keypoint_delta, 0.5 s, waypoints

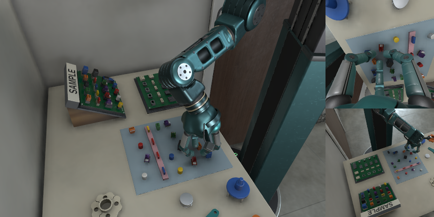R 94 547 437, 0 100 0, -91 0 42, 21, tips 0 -19 152, 16 9 152, -16 9 152. Base. Camera 1370, 0 67 74, 100 0 0

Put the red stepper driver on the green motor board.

R497536497503499496497499504t500500500i501500500m499500500 B500500500
